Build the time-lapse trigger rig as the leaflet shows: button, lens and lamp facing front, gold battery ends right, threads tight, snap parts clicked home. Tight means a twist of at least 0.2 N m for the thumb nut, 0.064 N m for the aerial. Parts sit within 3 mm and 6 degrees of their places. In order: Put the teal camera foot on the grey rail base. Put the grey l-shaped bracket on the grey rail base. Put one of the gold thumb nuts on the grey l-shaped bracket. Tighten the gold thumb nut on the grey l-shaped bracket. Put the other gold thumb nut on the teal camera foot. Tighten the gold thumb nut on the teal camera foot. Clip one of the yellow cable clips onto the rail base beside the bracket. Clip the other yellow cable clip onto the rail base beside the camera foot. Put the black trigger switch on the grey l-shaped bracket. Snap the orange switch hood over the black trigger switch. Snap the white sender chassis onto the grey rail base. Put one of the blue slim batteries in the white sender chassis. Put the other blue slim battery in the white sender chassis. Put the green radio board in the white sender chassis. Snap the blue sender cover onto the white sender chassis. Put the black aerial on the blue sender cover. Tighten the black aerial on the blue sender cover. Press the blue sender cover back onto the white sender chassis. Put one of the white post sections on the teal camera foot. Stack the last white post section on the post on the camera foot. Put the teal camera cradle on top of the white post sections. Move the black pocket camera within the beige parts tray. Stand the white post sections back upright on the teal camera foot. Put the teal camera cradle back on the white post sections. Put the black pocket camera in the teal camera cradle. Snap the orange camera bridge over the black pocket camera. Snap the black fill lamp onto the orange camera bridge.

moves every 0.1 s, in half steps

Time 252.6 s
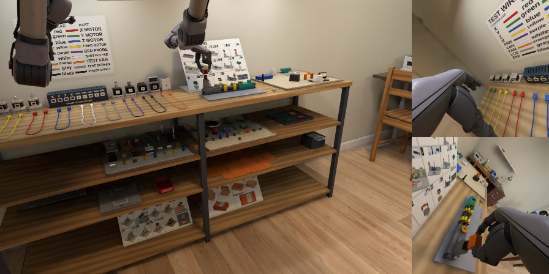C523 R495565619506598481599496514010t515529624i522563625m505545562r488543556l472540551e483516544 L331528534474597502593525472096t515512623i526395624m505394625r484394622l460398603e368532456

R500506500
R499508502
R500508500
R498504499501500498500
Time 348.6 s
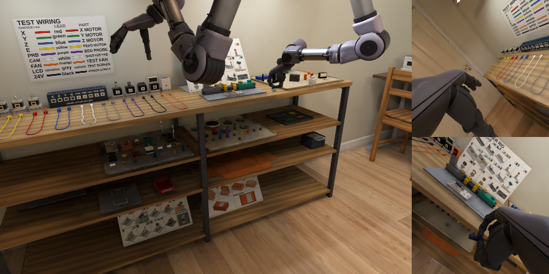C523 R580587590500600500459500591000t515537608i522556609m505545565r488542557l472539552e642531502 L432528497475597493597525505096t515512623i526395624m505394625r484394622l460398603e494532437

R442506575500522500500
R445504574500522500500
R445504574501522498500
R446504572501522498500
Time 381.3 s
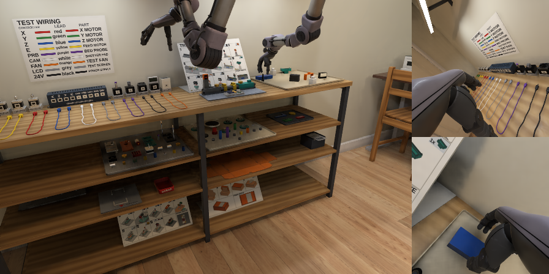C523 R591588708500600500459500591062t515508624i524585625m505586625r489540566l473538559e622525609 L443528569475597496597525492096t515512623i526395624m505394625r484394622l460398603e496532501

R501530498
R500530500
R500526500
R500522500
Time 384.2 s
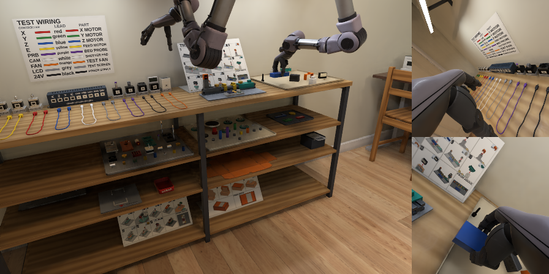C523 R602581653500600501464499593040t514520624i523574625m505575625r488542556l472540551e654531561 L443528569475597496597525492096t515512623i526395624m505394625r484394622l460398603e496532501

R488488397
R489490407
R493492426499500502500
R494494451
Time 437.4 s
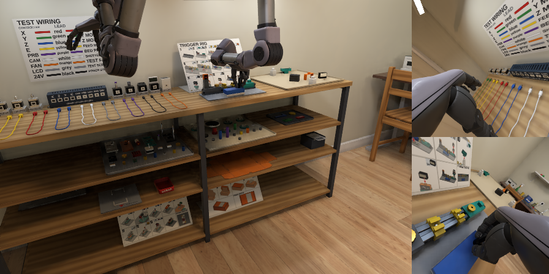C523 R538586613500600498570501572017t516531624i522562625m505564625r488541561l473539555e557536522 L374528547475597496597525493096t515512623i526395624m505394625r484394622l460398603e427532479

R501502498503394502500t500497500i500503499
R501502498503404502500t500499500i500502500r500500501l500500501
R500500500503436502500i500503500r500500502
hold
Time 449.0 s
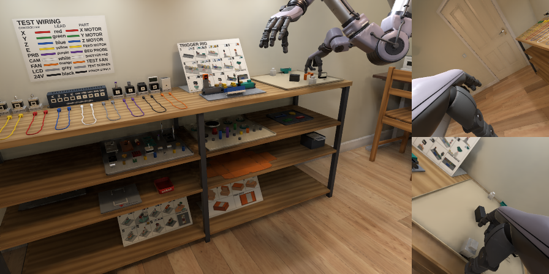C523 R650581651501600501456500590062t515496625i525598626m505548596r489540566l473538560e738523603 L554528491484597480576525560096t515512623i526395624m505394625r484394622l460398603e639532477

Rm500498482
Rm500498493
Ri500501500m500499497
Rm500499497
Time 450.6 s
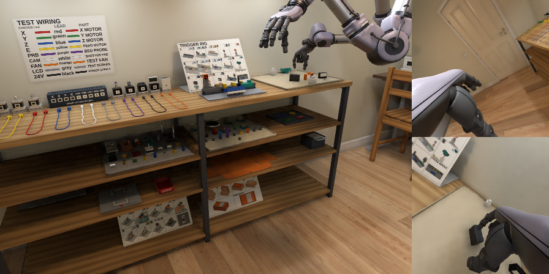C523 R635575665500600500464500593039t515510624i524584626m505543574r489540566l473538560e724529622 L554528491484597480576525560096t515512623i526395624m505394625r484394622l460398603e639532477

Rt500510499i499490499m500500499r500500499l500500499
Rt500499500i500499500m500500501r500499500l500500499
Rt501502500i500496500m500500501r500499500l500500499
Rt500498500i500502500r500500501l500500501
Ri500501500r500501500l500500501 B501501500
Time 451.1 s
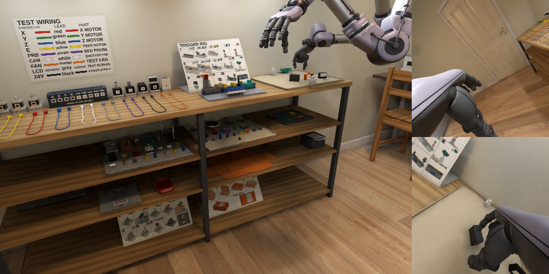C523 R635575665500600500464500593034t515513624i523579625m505543575r489539566l473538559e724529622 L554528491484597480576525560096t515512623i526395624m505394625r484394622l460398603e639532477

Rt500499500m500500499 B505506500
B512513500
B519521500
B524528500
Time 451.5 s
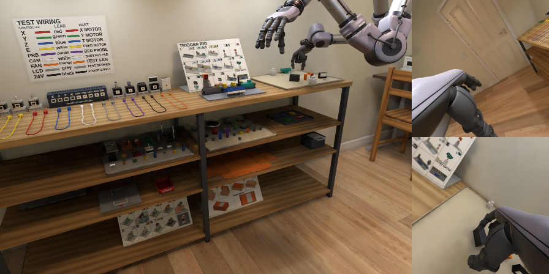C523 R630575661500600500464500593035t515512624i524581625m505543574r489540566l473538560e719529618 L549528487484597480576525560096t515512623i526395624m505394625r484394622l460398603e634532473

B529534500
B534538500
B539543500
B542547500
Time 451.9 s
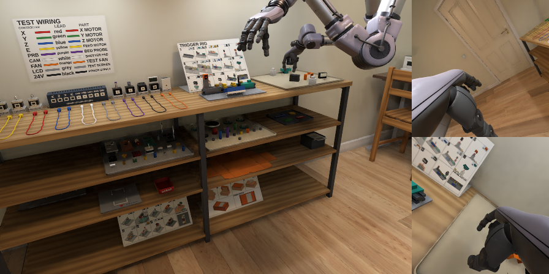C523 R613575649500600500464500593035t515512624i524581625m505543574r489540566l473538560e702529605 L532528474484597480576525560096t515512623i526395624m505394625r484394622l460398603e617532460

B545551500
B547553500
B547553500
B546553500
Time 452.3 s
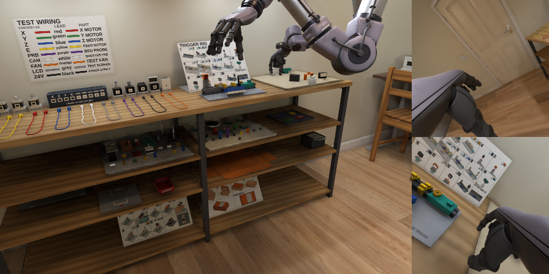C523 R589575631500600500464500593035t515512624i524581625m505543574r489540566l473538560e678529588 L508528457484597480576525560096t515512623i526395624m505394625r484394622l460398603e593532443

B546552500
B544550500
B542547500
B538543500
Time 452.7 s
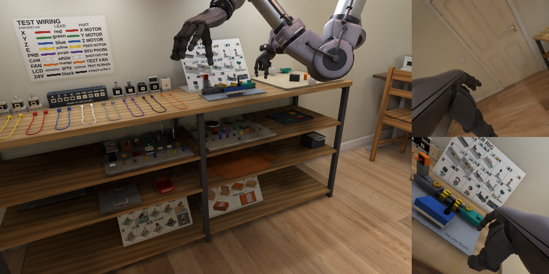C523 R566575613500600500464500593035t515512624i524581625m505543574r489540566l473538560e655529571 L485528439484597480576525560096t515512623i526395624m505394625r484394622l460398603e570532425

B534538500
B529533500
B523526500
B517519500
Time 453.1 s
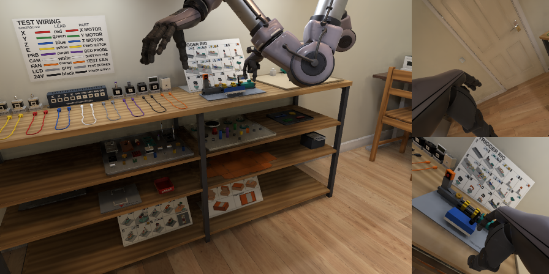C523 R551575602500600500464500593035t515512624i524581625m505543574r489540566l473538560e640529559 L470528428484597480576525560096t515512623i526395624m505394625r484394622l460398603e555532414

B511513500
B505506500
hold
hold
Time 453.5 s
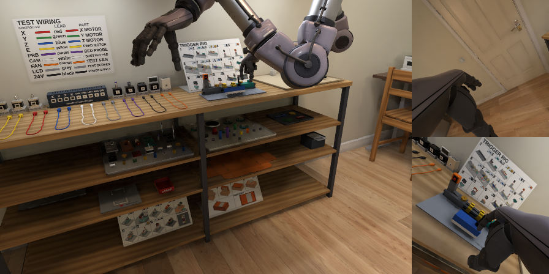C523 R547575599500600500464500593035t515512624i524581625m505543574r489540566l473538560e636529556 L466528425484597480576525560096t515512623i526395624m505394625r484394622l460398603e551532411

hold
hold
hold
R486502500500502493500
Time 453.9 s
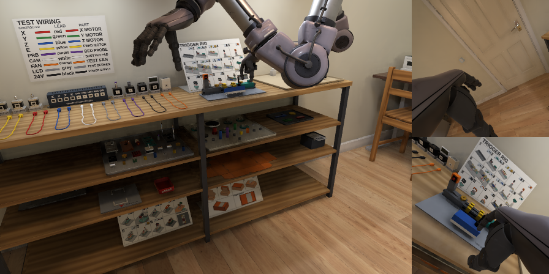C523 R547575599500600500464500593035t515512624i524581625m505543574r489540566l473538560e636529556 L466528425484597480576525560096t515512623i526395624m505394625r484394622l460398603e551532411

R469504499503502485500
R448506495505504474500
R441510495505504467500
R440510504505504463500
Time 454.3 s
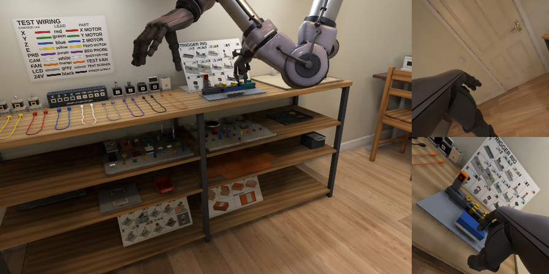C523 R539577599517599502467504594035t515512624i524581625m505543574r489540566l473538560e617537549 L466528425484597480576525560096t515512623i526395624m505394625r484394622l460398603e551532411

R448510514506504461500
R464510529506504461500
R477510542506506461500
R491510554508504465500
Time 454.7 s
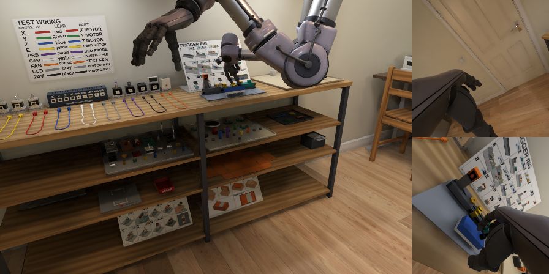C523 R532579605544590504472509596035t515512624i524581625m505543574r489540566l473538560e594538551 L466528425484597480576525560096t515512623i526395624m505394625r484394622l460398603e551532411

R497512556506504468500
R503516540505502477500
R501518524504502486500
R501512510502500494500
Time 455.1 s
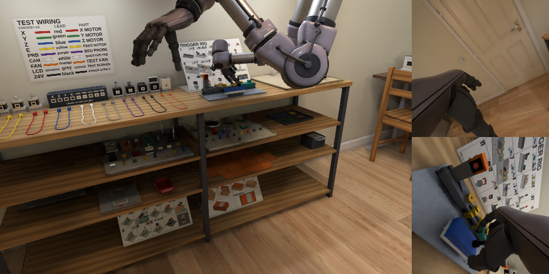C523 R532581614560580507476510597035t515512624i524581625m505543574r489540566l473538560e585536556 L466528425484597480576525560096t515512623i526395624m505394625r484394622l460398603e551532411

hold
hold
hold
hold
R500502500
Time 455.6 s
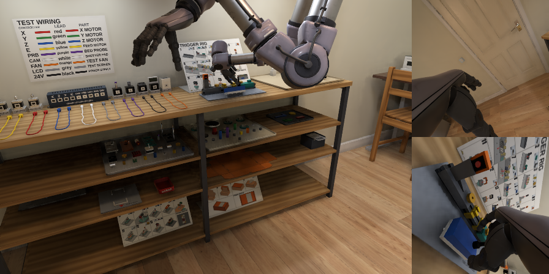C523 R532582614560580507476510597035t515512624i524581625m505543574r489540566l473538560e584535556 L466528425484597480576525560096t515512623i526395624m505394625r484394622l460398603e551532411

R498502499
hold
hold
hold
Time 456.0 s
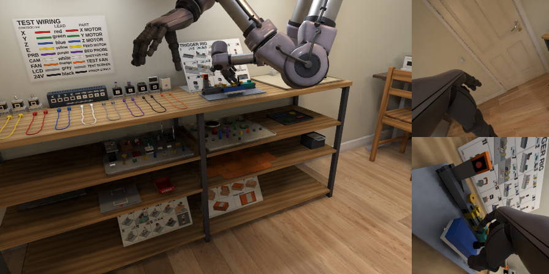C523 R532582614560580507476510597035t515512624i524581625m505543574r489540566l473538560e584535556 L466528425484597480576525560096t515512623i526395624m505394625r484394622l460398603e551532411

R501512503
R502524504
R502526504
R503522502
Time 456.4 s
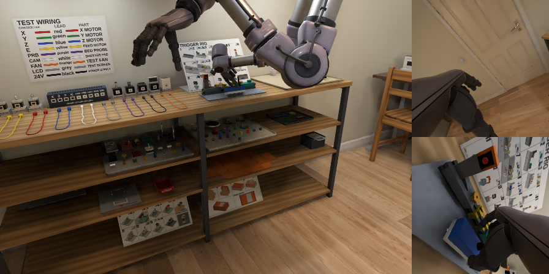C523 R532586615560580507476510597035t515512624i524581625m505543574r489540566l473538560e584535556 L466528425484597480576525560096t515512623i526395624m505394625r484394622l460398603e551532411

R500520500
R501518498
R501510498
R501504498
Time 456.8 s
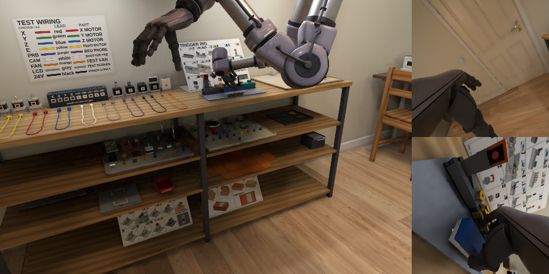C523 R533589615560580507476510597035t515512624i524581625m505543574r489540566l473538560e584535556 L466528425484597480576525560096t515512623i526395624m505394625r484394622l460398603e551532411

hold
hold
Rt500502500i500498500
Rt500505500i500495500
Rt500509500i499492500
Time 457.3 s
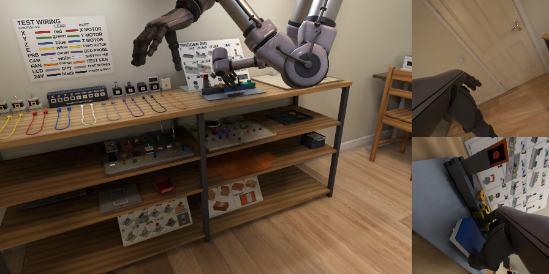C523 R533589614560580507476510597033t515514624i523579625m505543574r489540566l473538560e584535556 L466528425484597480576525560096t515512623i526395624m505394625r484394622l460398603e551532411

Rt500511500i499490500
Rt500501500i500498500
Rt501512498i499487497m500500498r500500498l500500498
Rt502525493i498475492m500500497r500500497
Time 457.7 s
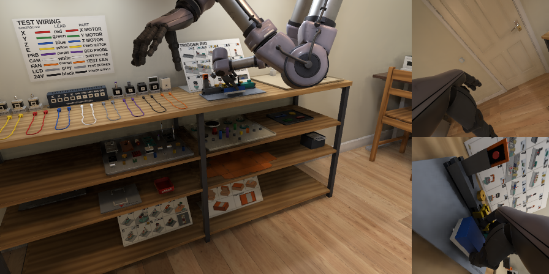C523 R533589614560580507476510597026t515518624i523574625m505544573r489540565l473538559e584535556 L466528425484597480576525560096t515512623i526395624m505394625r484394622l460398603e551532411

Rt503532490i498469489m500500497r500500497l500500497
Rm500500497r500500497
Rt505533490i497467488m500500497r500500497l500500498
Rm500500497r500500497l500500498
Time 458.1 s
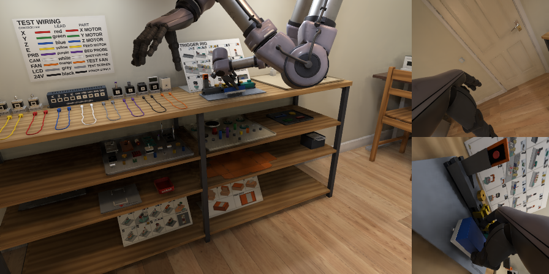C523 R533589614560580507476510597024t512520624i523573625m505544569r489540561l473538556e584536556 L466528425484597480576525560096t515512623i526395624m505394625r484394622l460398603e551532411

Rm500500497r500500497l500500498
hold
R500496500504500500500t507534490m500500497r500501497l500501498
R499494497508500503500
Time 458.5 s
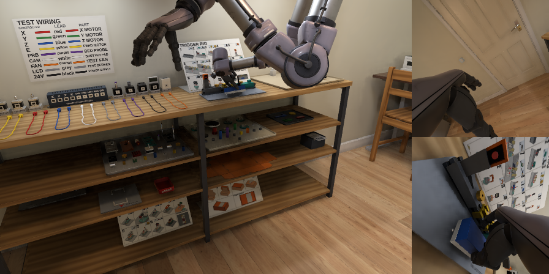C523 R533589614560580508476508597024t512520624i523573625m505544565r488541557l473538554e584536556 L466528425484597480576525560096t515512623i526395624m505394625r484394622l460398603e551532411

R500494493513500506500
R499494490521500509500t507534489m500501498r500501499l500501498
R499494487525500509500
R500498486525500509500
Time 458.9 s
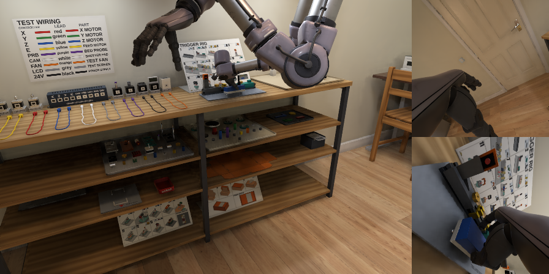C523 R532588613555581521476492597024t513520624i523573625m505545563r488542556l472539551e587537551 L466528425484597480576525560096t515512623i526395624m505394625r484394622l460398603e551532411

R499500487523500508500
R498502489522500507500
R497500493
Rt508534489i497467488r500501500l500501499
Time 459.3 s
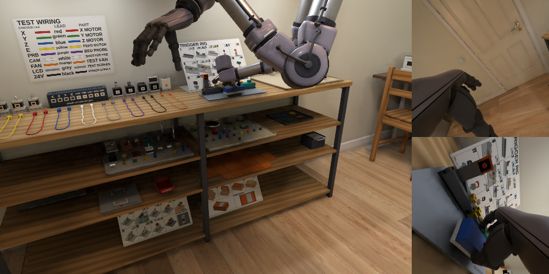C523 R532588611552580530477480595024t513520624i523573625m505545563r488542556l472539551e588537547 L466528425484597480576525560096t515512623i526395624m505394625r484394622l460398603e551532411

hold
hold
hold
hold
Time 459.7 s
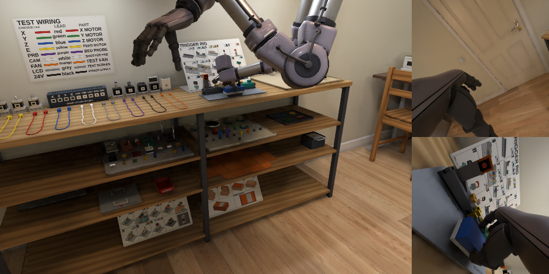C523 R532588611552580530476480595025t515519624i523573625m505545563r488543556l472540550e588537547 L466528425484597480576525560096t515512623i526395624m505394625r484394622l460398603e551532411

R502498501
hold
hold
hold
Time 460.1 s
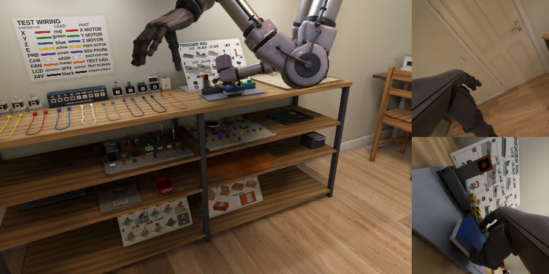C523 R532588611552580530476480595025t515519624i523573625m505545563r488543556l472540550e588538547 L466528425484597480576525560096t515512623i526395624m505394625r484394622l460398603e551532411

R499502502498500499500
R497504501496502500500
R497506501496502500500
R500506500
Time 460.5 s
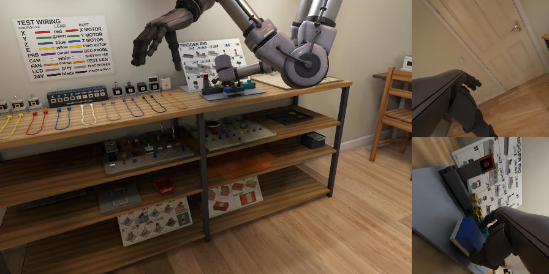C523 R532589611552581528477482596025t515519624i523573625m505545563r488543556l472540550e587537547 L466528425484597480576525560096t515512623i526395624m505394625r484394622l460398603e551532411

R500506500
R500506500
hold
R501506498
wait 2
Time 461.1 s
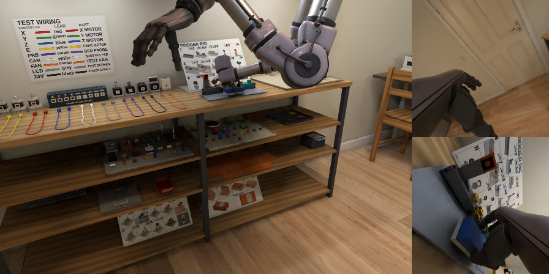C523 R532589611552581528477482596024t514520624i523573625m505545563r488543556l472540550e587537548 L466528425484597480576525560096t515512623i526395624m505394625r484394622l460398603e551532411

R501500498
R501496498
hold
R501498498
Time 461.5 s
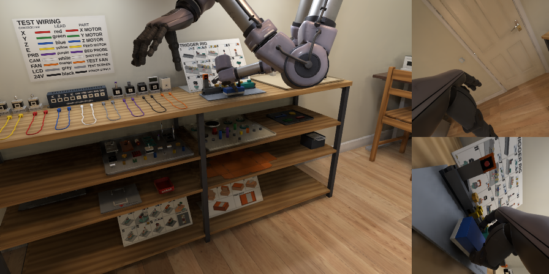C523 R532589611552581527477482596025t515519624i523573625m505545563r488543556l472540550e587537547 L466528425484597480576525560096t515512623i526395624m505394625r484394622l460398603e551532411

R501498498
hold
hold
hold
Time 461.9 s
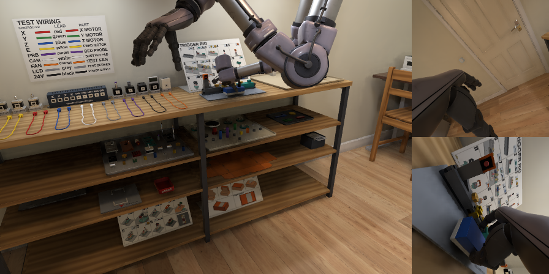C523 R532589611552581528477482596025t515519624i523573625m505545563r488543556l472540550e588537547 L466528425484597480576525560096t515512623i526395624m505394625r484394622l460398603e551532411

R500502500
R500504500
R500506500
R498506499
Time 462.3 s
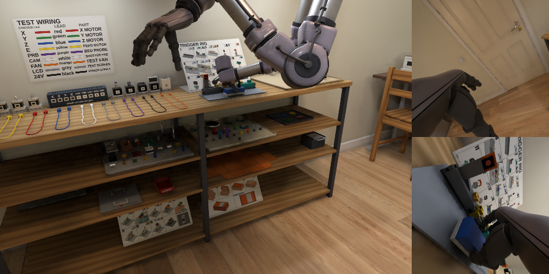C523 R532590611552581528477482596025t515519624i523573625m505545563r488543556l472540550e588537547 L466528425484597480576525560096t515512623i526395624m505394625r484394622l460398603e551532411

hold
hold
hold
R500504500
R499510502
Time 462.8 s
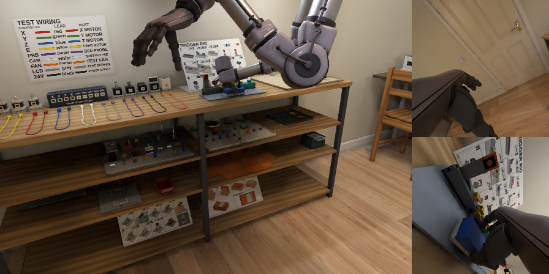C523 R532590611552581528477482596025t515519624i523573625m505545563r488543556l472540550e587537547 L466528425484597480576525560096t515512623i526395624m505394625r484394622l460398603e551532411

R499510502
R500510500
R502510501500500500500
hold
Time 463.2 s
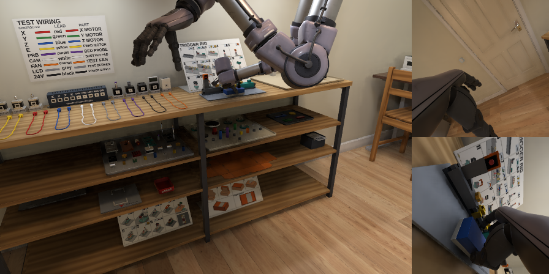C523 R532591611553580528478482596025t514519624i523573625m505545563r488543556l472540550e587537547 L466528425484597480576525560096t515512623i526395624m505394625r484394622l460398603e551532411

R503504499
R503498499
R502498501
R500498500
hold
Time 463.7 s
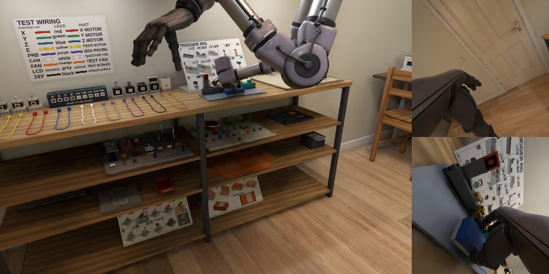C523 R532591611553580527477482596025t515519624i523573625m505545563r488543556l472540550e587537547 L466528425484597480576525560096t515512623i526395624m505394625r484394622l460398603e551532411

hold
R500498500
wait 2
R500500500t503518497i498482496
R500502500t499500500i500499500
Rt500499500i500501500
hold
Rt501500500i500501500
Rt501500500
Rt501496500i501504500m500500501
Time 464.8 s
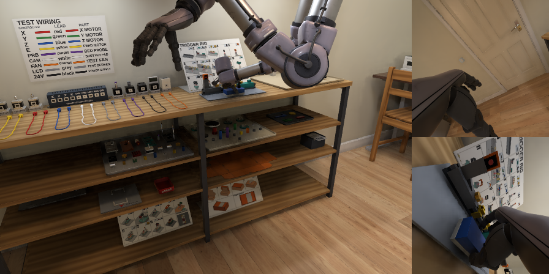C523 R532591611553580528477482596029t515517624i523576626m505545563r488543556l472540550e587537547 L466528425484597480576525560096t515512623i526395624m505394625r484394622l460398603e551532411

R500498500t501492500i501508500m500499505r500498504l500499504
R500486500t500494500m500500506r500497506l500499505
R500472500t500498500i500502500m500500506r500497507l500499505
R502458501m500500506r500499505l500499504
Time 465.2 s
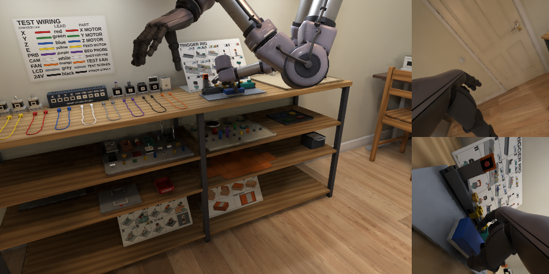C523 R532588611552581528477482596038t515510624i524583626m505544569r489540562l473539555e588537547 L466528425484597480576525560096t515512623i526395624m505394625r484394622l460398603e551532411

R502450501i500498500m500499505r500500504l500499504
R500456500l500499503
R500468500
R500484500
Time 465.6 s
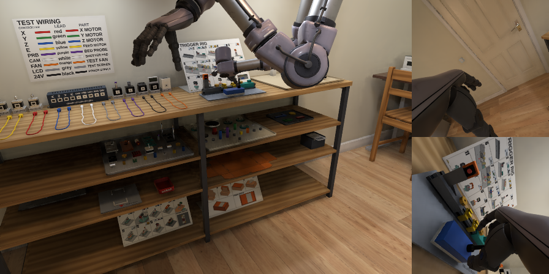C523 R532579611552581528477482596036t515511624i524581626m505543574r489540566l473538559e589538547 L466528425484597480576525560096t515512623i526395624m505394625r484394622l460398603e551532411

hold
hold
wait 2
Ri500501500m500500501
Rt499495501i501507501m500501512
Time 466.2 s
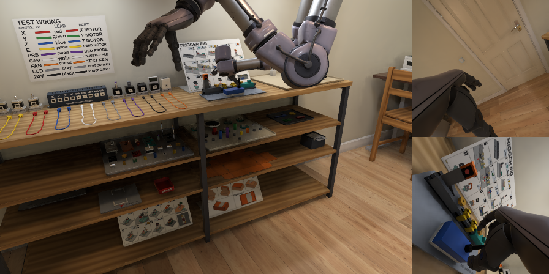C523 R532579611553580528477482596037t515511624i524582626m505543575r489540566l473538559e589538547 L466528425484597480576525560096t515512623i526395624m505394625r484394622l460398603e551532411

Rt499486501i501516501m500514535
Rt500480499i502517500m500537546
Rt501483498i502515498m500557536
Ri501509498m500542517
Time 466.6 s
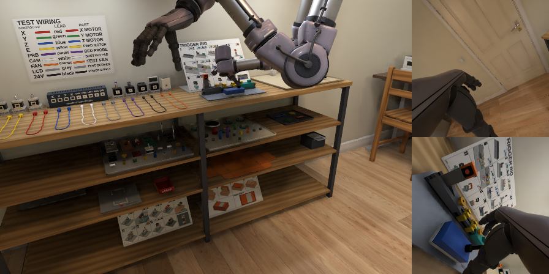C523 R532579611553580528477482596083t515492624i525601626m505578623r489540566l473538559e589538547 L466528425484597480576525560096t515512623i526395624m505394625r484394622l460398603e551532411

Rt500496499m500527502
Rm500512499
hold
R501488498t500503501i499494501m500496499
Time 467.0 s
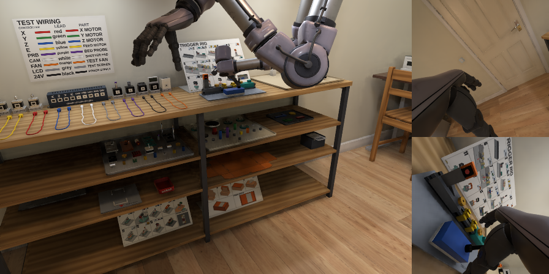C523 R532579611553580528477482596096t515488623i526606624m505606626r489540566l473538559e589538547 L466528425484597480576525560096t515512623i526395624m505394625r484394622l460398603e551532411

R505468496499500502500t500506501i499490501m500490499
R516460486495496508500t500509501i499488501m500488500
R536464473487492516500t500511500i499490500m500490500
R554476461481490521500t500511500i499490500m500490500
